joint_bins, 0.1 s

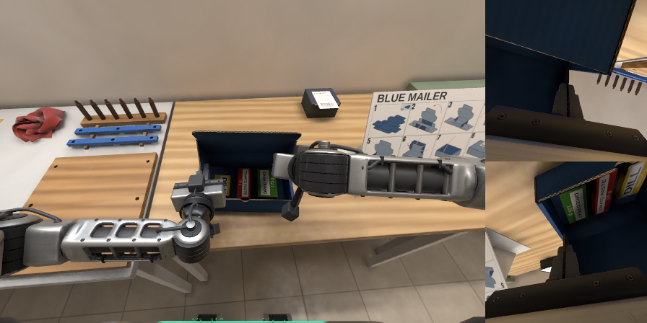R joints 58 41 -85 132 22 -94 94, 406 -119 152, 63 -3 -78, 12 99 6, 2. L joints 36 35 -92 120 -37 -91 99, 420 102 121, 95 6 -29, -8 99 -6, 2. Torso joints 476. Base. Head 0 52. Camera 115 0 542, 62 0 -79, 0 -100 0

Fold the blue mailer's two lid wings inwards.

128 126 128 127 127 125 129 70 128 128 128 128 128 128 128 0 128 128 128 128 128 128
